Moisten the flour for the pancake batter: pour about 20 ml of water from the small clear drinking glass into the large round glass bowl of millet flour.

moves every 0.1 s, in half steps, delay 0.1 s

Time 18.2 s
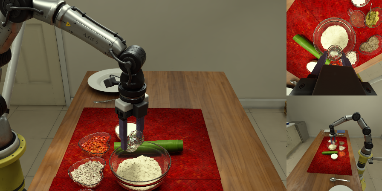C528 R494624416495600505427500432044e432533430

R495500504522500521500
R497500503522500521500
R497500503522500521500
R497502503524500522500
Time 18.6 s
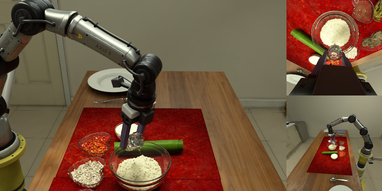C528 R493624417480595522427500432044e440540424

R497502503522500521500
R498502501516500516500
R500500500510500509500
R500500500508500506500
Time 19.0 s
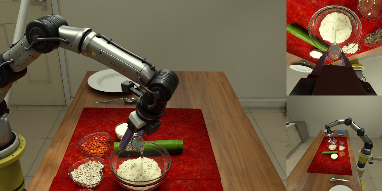C528 R492625418466587536427500432044e448548419

R500500500505500506500
R500500500506500508500
R500500500508500506500
R500502500508500506500
